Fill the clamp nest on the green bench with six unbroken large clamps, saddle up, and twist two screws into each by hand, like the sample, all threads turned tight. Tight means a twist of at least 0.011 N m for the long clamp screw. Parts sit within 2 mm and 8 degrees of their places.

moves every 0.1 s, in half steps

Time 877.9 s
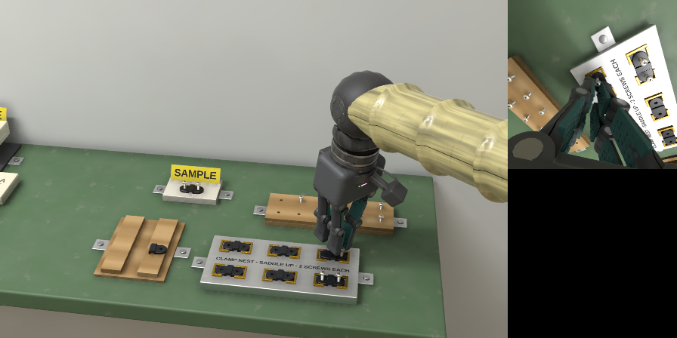C532 R529669476491599515414500448007e576588357

R510500503500574500500e490472500
R503500500500528500505e496488501
R493500498500462500500
R488500494500418500500e512532499
R489500491500406500500e511540502
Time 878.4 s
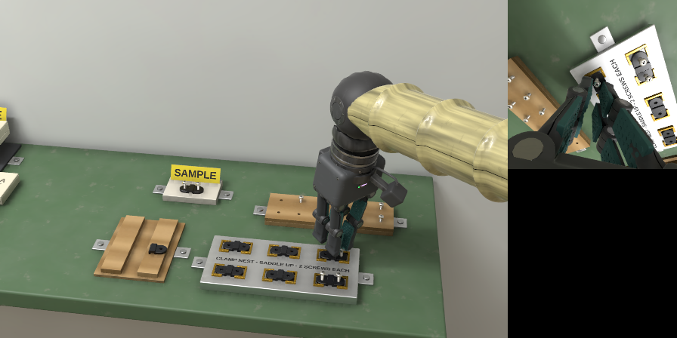C532 R528669475489599513424500435012e576588357

R489500488500404500500e508536504
R491498487500402500500e505532506
R492498486500400500500e501530509
R495500486498398501500e495526516
R499500486498396501500e493522515
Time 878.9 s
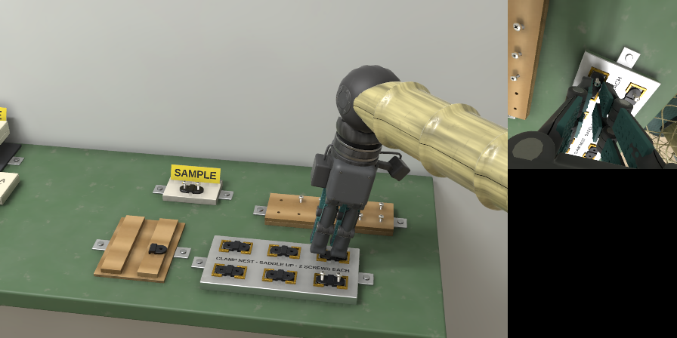C532 R527669472483598499505500400012e577596359

R501500484500394500500e491520519
R505500486500396500500e490516517
R508500487500398500500e489510518
R507500490500414500500e491506514
R505498494500444500495e494504509
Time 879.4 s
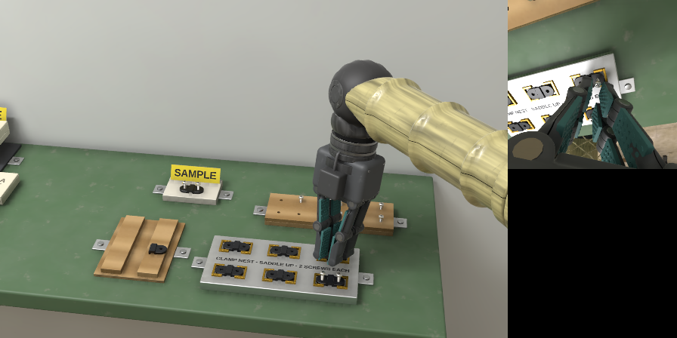C532 R528669468490599486580500439012e574600363

R498498501500508500500
R491500509500570500500e507498490
R491500511500600500500e509494489
R492500513500606500500e509488486
R493500515500604500500e508482484
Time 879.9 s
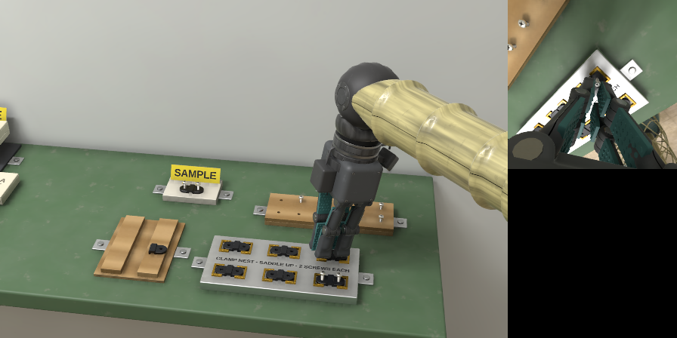C532 R527669471483598496523500403007e576598361

R496500515500602500500e507480485
R501500514500600500500e505478486
R505500514500598500500e503476488
R507500512502598499500e500472490
R508500511502596499500e497468492
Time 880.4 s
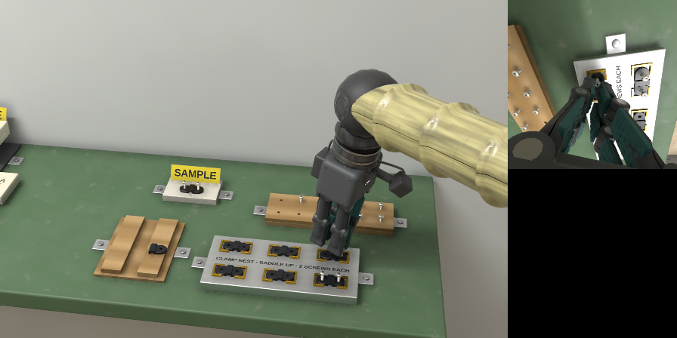C532 R528669475487598511437500422007e577592357

R510500510500596500500e492466496
R510500507500588500500e488466501
R508500504500572500500e490472503
R503500500500528500505e497490500
R495500496500464500500
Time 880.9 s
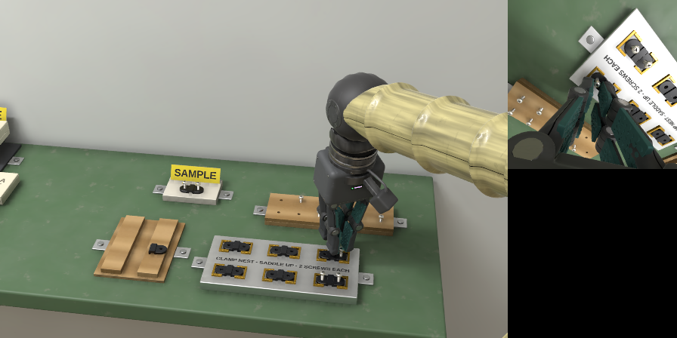C532 R530669476494598516407500464012e575585357

R488500494500418500500e510532500
R487500492500404500500e511538502
R489500491500404500500e508538507
R491498487500402500500e505532506
R494500485498400501500e500530510
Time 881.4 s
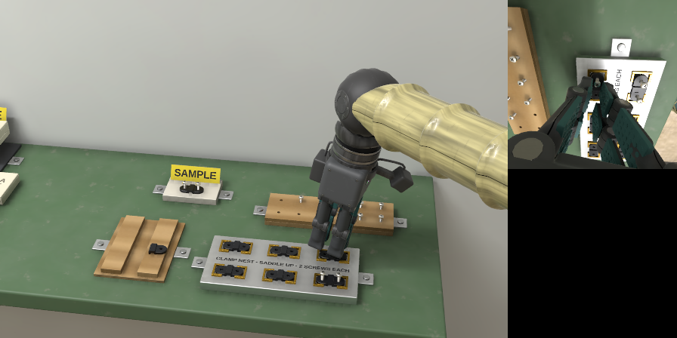C532 R527669473484599506468500405012e577593358

R497500485498400501500e497526512
R499500486500398500500e493522518
R501498484500396500500e492518516
R504498485500394500500e490516517
R506500488500398500500e491512514
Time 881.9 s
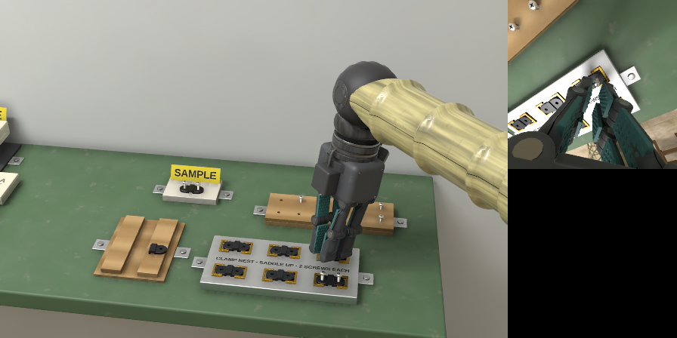C532 R528669469486599490559500419012e575599361

R509500491500414500500e491508514
R508498494498436501500e493504510
R504500495500464500500
hold
hold
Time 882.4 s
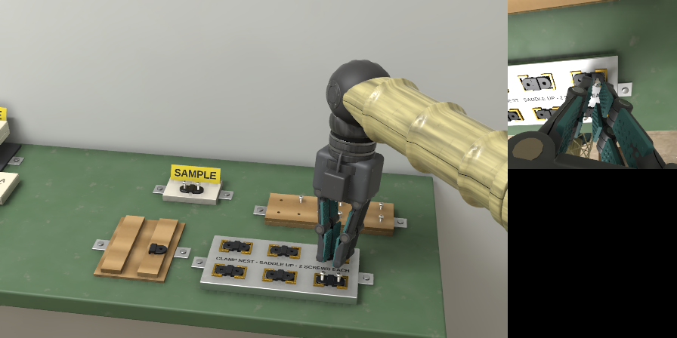C532 R529669468491599485586500449012e574600363

hold
R494500505500544500495
R490500510500586500500e505494494
R489498513500604500500e511496485
R492498516500606500500e509490486
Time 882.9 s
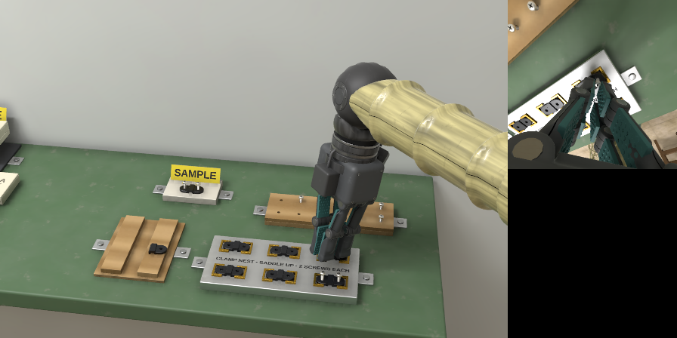C532 R527669470484598493541500409007e575599362

R496498515500604500497e508482484
R498500514500602500506e508482484
R501500514500600500500e507478482
R505500514500598500500e502472489
R505500514499596498500e497470492
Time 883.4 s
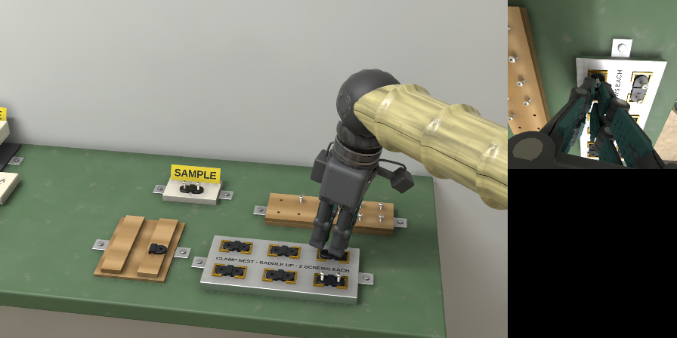C532 R527670474484598508452499412007e577593358

R508498511500596497500e495468494
R509498509500596497500e494466495
R510500507500588500500e490466497
R509500506500574500500e488470501
R504500502500528500510e496490501
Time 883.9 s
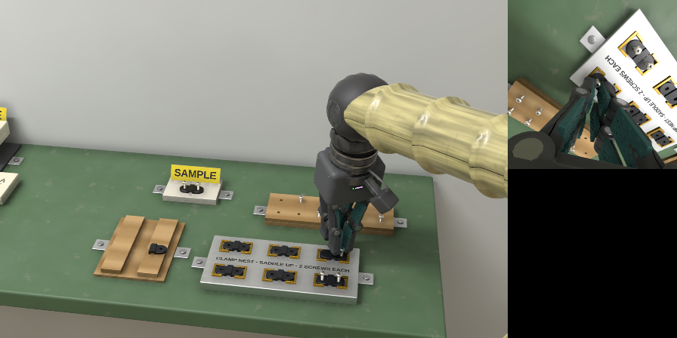C532 R530669476495599516405500469007e575585357

R493498498500464500505
R488500494500420500500e512532499
R487500489500404500500e513540501
R489500488500402500500e508536504
R491498487500402500500e503532510
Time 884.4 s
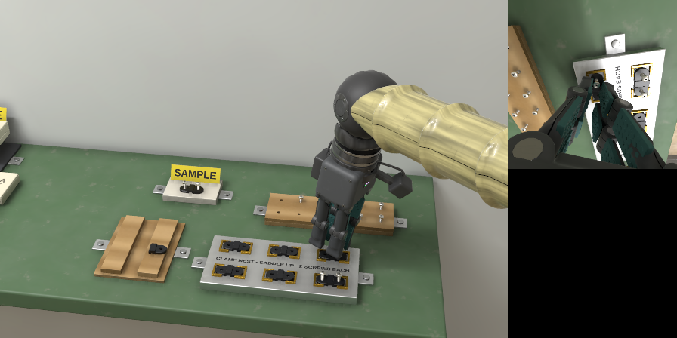C532 R527669474485599508451500413012e577592357

R493498488498402501500e500528510
R497500485498398501500e497526512
R499500486501398502500e495524516
R501500484500396500500e493520515
R505498484500394500500e490514517
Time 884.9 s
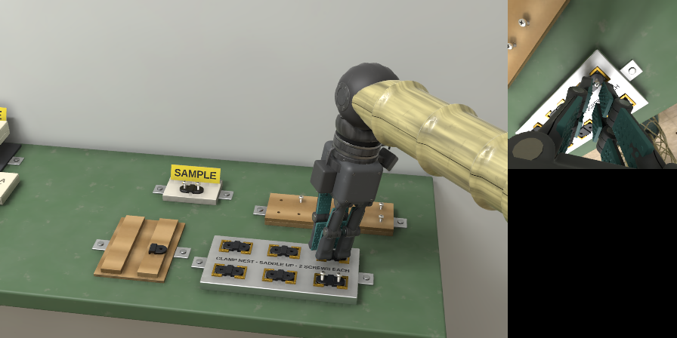C532 R527669470484599493542500409012e576598361

R507502485500398500500e490514517
R506500491500414500500e491508514
R505498496500442500495
R498498501500508500500
R492500506500570500500e507496490
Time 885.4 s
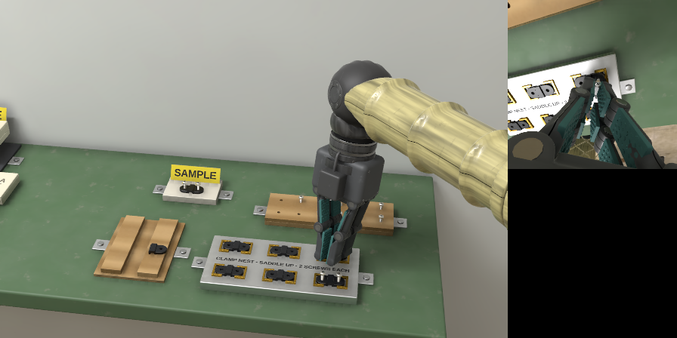C532 R528669469488598487573500431007e574600363

R491500511500600500500e509494489
R493500515500606500500e509490486
R496498515500604500500e510484483
R498500514500602500500e507478485
R501500514500600500500e505476486
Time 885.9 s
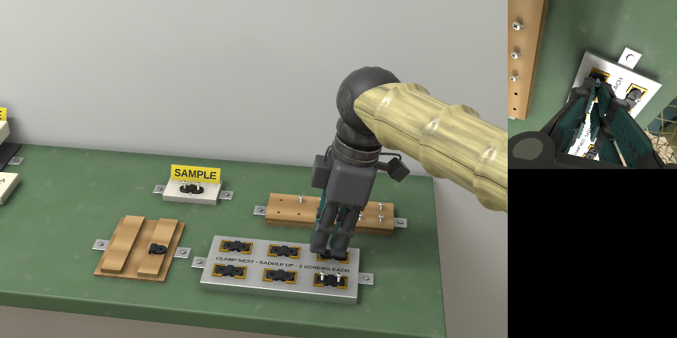C532 R527670473483598502486500401007e576596359

R503500515499600498500e502476489
R505500514499598498500e499472491
R508498511502596499500e497468492
R509498509502596499500e494466495
R510500507500588500500e490466497
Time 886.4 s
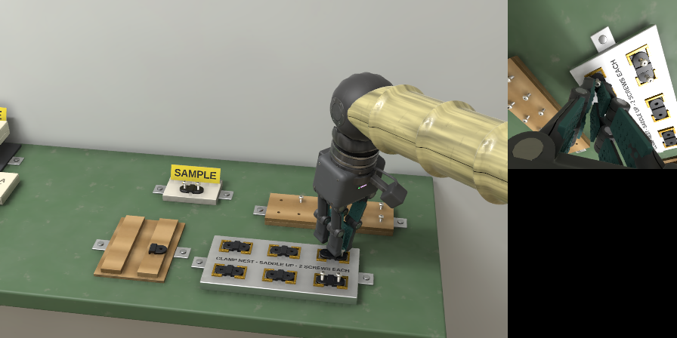C532 R529670476491598515414500448007e576588357

R511500505500574500500e488470501
R504498502500530500505e496488501
R492498496500464500500
R488500494500420500500e512532499
R489502491500404500500e511540502
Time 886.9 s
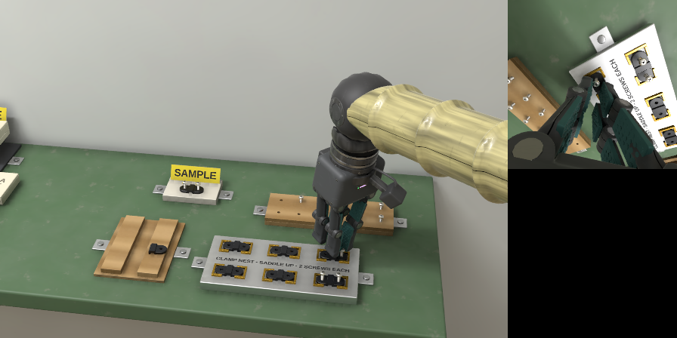C532 R528670475489599513423500436012e576588357

R490500490500402500500e508536504
R491498487498400501500e503532508
R492498486498400501500e500530510
R495500486500400500500e497524512
R499500486500400500500e495522514
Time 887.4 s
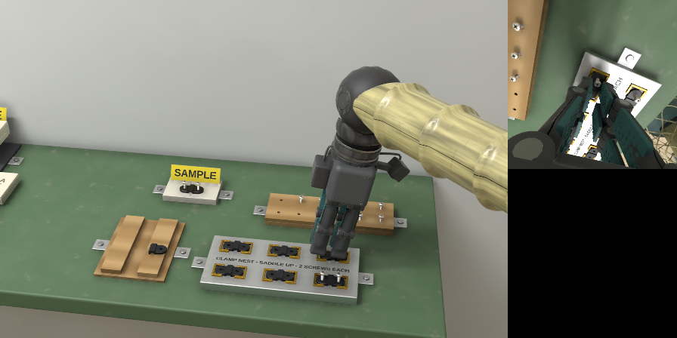C532 R527669472483599499505500400012e577596359

R501500484500402500500e493520515
R503500488500410500500e492514513
R504500492498430501500e493510510
R502498493498454501500
R500498497500478500500
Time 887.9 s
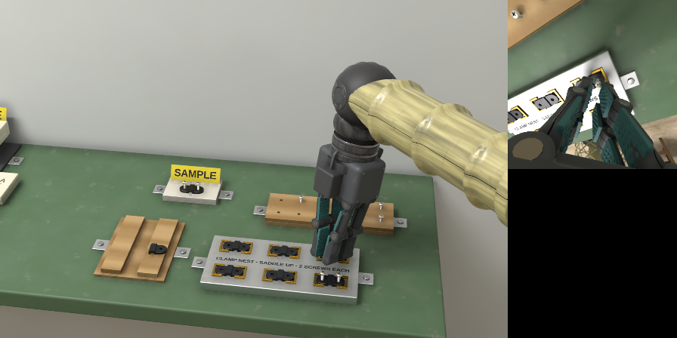C532 R528669469486598489563500422012e575600362

hold
hold
R498500501500510500500
R497500502500518500488
R498498501500514500500
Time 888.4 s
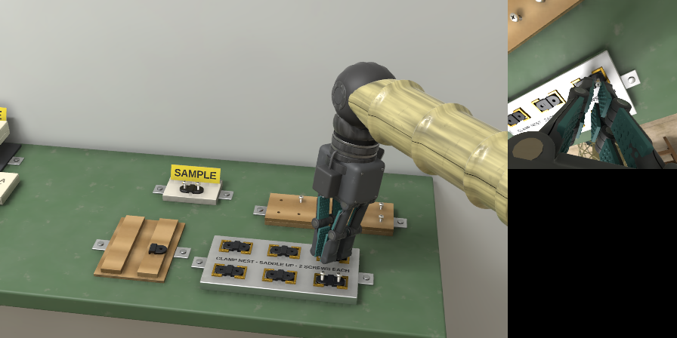C532 R527669469486598490558500418007e575599362

hold
hold
R498500501500506500500
R496500505500534500500
R494500509500566500500e507494490
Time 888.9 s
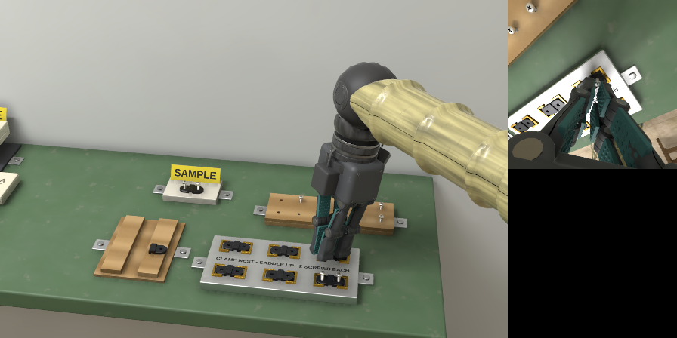C532 R527669470484598492542500409006e575598362

R495500511502580499500e509494489
R498502511502582499500e508488487
R499500513500582500500e505484489
R501500512500582500500e503482490
R503500510500574500500e503482490
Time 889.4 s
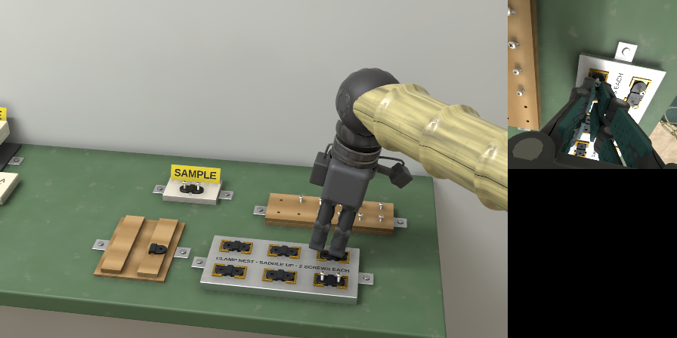C532 R527670473483598505468500405006e577595359

R503500508500562500500e501482492
R505500506500548500500e499484496
R504500505499536498500e498486497
R501500502499522498500
hold
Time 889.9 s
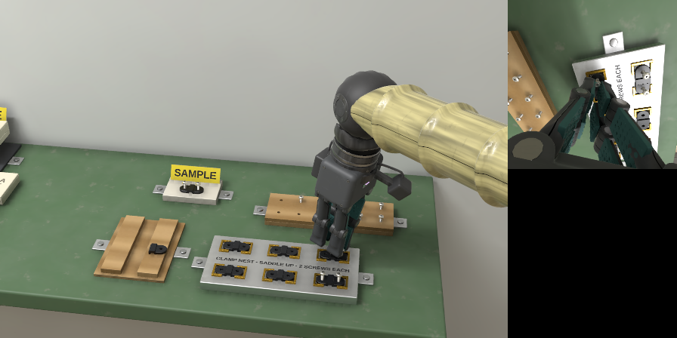C532 R528670475486599510438500421007e576591358

hold
R500500500500500500510
R500500500500500500506
hold
hold
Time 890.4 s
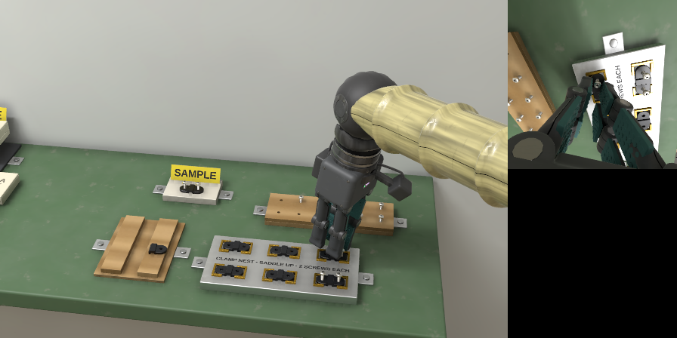C532 R528670475486599510439500421013e576591358

R497496500
R498484501500498500500
R496474505500496500500
R489472525500488500500
R478478548500480500500e469508542
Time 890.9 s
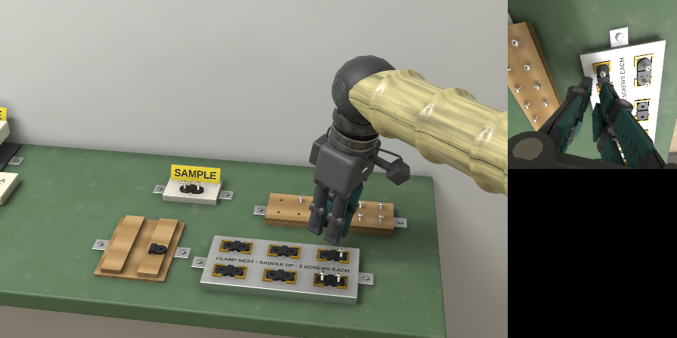C532 R526665478486598510444500417013e575590359

R470488571500472500500e453520564
R465498585500466500500e436524579
R463502591500464500500e425530584
R463500591502464499500e420532583
R466504579502466499500
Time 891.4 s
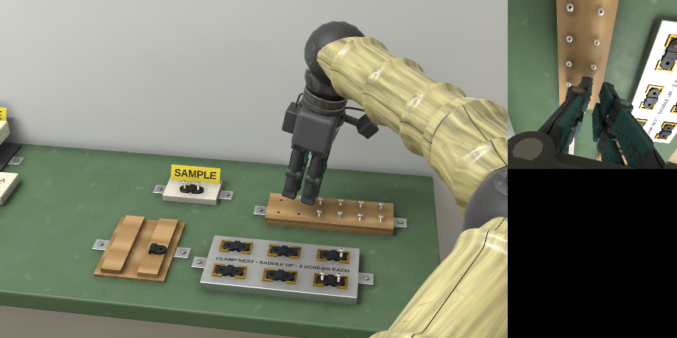C532 R517664501483598504472499404013e557597379

R474508563502470499500
R483514542502478499500
R491520521502486499500
R498516507503492500500
hold
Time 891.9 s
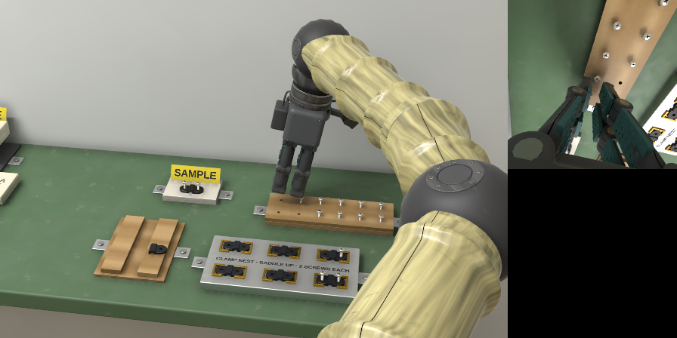C532 R514668508482598502487500401013e546602389

hold
hold
R500508500
R500516500499500498500
R498518501
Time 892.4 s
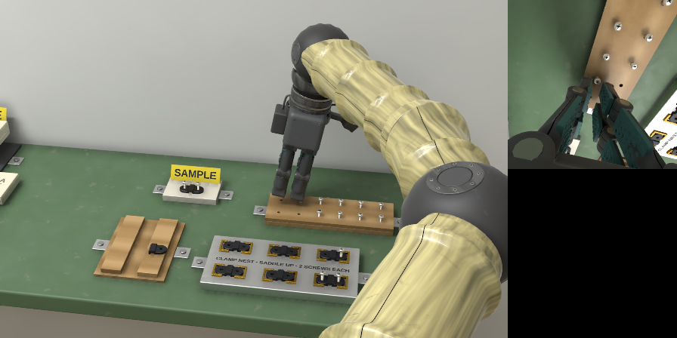C532 R514670508483599502487499401013e546602389

R497514500
hold
hold
hold
R498500501500500500494
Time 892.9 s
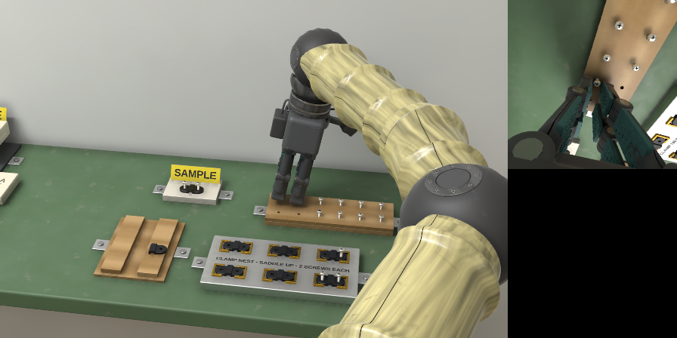C532 R514671508483599502487499401013e546603389

hold
hold
hold
hold
R500500500500500500497
hold
